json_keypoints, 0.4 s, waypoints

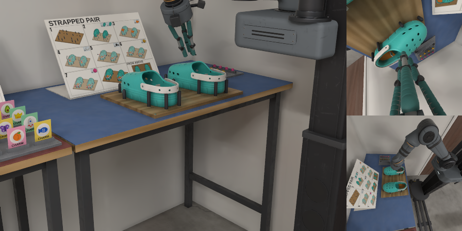R 570 -75 154, 8 -44 -90, 98 18 0, 19. Base. Camera -588 1031 449, 71 -63 -32, -66 -75 0
{"arm": {"points": [560.0, -22.8, 261.7, 550.3, -79.0, 154.3, 588.8, -71.9, 154.2]}, "base": [0.0, 0.0, 0.000]}

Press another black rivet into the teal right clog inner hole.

{"arm": {"points": [527.1, 76.5, 183.6, 514.1, -22.0, 114.7, 540.3, -13.4, 103.8]}, "base": [0.0, 0.2, 0.000]}
